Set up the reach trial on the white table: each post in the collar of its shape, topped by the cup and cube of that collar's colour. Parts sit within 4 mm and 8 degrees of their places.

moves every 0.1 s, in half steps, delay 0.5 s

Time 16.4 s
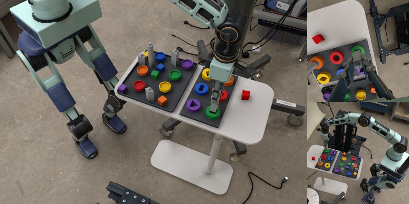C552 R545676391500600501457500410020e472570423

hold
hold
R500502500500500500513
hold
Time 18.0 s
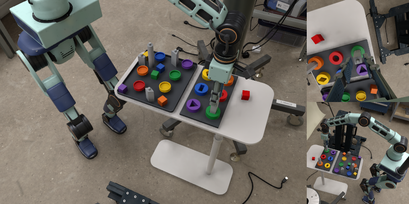C552 R544672391500600500457500410033e470564425

R431486580501498502500
R431490580
R431492583
R431492583
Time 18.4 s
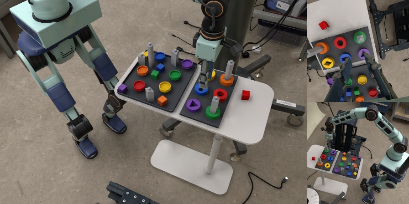C552 R532662405500600499457499410040e461544433

R432494581503498503500
R433498579
R431500583
R432502581
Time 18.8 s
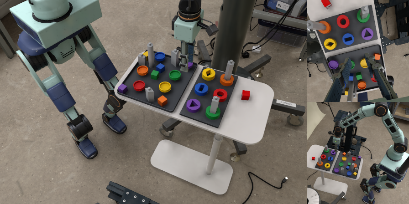C552 R517659423500600499458499409040e451531442

R437508575
R444514564501498502500
R458516547
R478518526
